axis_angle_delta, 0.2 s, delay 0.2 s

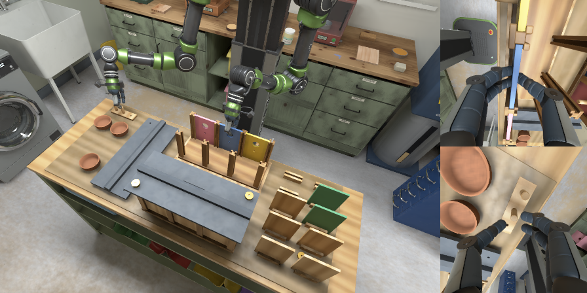R 401 -525 87, 1 0 -100, -87 -50 -1, 24, tips 0 -21 145, 12 20 147, -12 20 147. L 391 68 171, 0 0 -100, 100 0 0, 1, tips 0 11 144, 12 -8 145, -12 -8 145. Base. Camera 1062 286 936, -58 -23 -78, -41 91 4

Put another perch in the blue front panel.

right position: 0.1 0.2 -2.1; rotation: -0.11 0.99 0.00 0.5; gripper: 1.6; thumb: 0.0 0.6 -0.1; index: 0.0 -0.5 -0.1; middle: 0.0 -0.5 -0.1
left position: 0.0 0.0 -0.6; rotation: 0.24 0.95 0.21 0.1; gripper: 0.0; thumb: 0.0 -2.9 -1.7; index: 0.0 2.1 -1.0; middle: 0.0 2.2 -1.1
